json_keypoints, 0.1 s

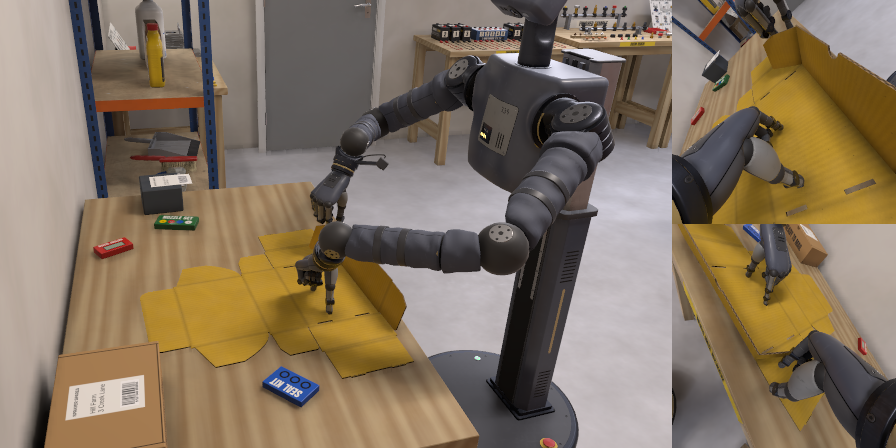R 467 -130 71, -4 -2 -100, 84 54 -4, 16, tips 16 23 127, 16 65 128, 6 44 71, -10 40 62, -21 40 56. L 563 89 16, 1 1 -100, -8 100 1, 56, tips 15 1 126, 15 -95 127, 6 -45 63, -10 -43 56, -22 -42 51. Base. Camera 928 1199 778, -30 -84 -45, -95 32 4
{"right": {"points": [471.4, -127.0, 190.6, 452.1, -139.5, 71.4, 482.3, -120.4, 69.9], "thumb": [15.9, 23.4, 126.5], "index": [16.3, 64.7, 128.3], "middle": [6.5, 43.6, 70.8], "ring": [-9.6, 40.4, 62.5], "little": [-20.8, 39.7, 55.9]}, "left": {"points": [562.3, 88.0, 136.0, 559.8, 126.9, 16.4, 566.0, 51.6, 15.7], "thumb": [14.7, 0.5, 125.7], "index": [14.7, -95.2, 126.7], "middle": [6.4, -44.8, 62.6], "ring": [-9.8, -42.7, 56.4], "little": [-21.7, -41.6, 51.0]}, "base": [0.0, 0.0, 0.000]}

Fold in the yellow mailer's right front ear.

{"right": {"points": [469.7, -96.7, 206.1, 446.8, -111.7, 88.2, 473.0, -94.8, 85.1], "thumb": [15.9, 29.4, 124.5], "index": [16.3, 64.7, 126.3], "middle": [6.5, 43.6, 67.8], "ring": [-9.6, 40.4, 59.5], "little": [-20.0, 39.2, 54.5]}, "left": {"points": [562.7, 89.5, 115.2, 559.0, 124.3, -3.5, 564.2, 64.1, -5.9], "thumb": [14.8, -4.3, 126.4], "index": [14.8, -89.6, 128.0], "middle": [6.3, -44.8, 62.5], "ring": [-9.9, -42.8, 56.2], "little": [-21.4, -41.7, 50.9]}}
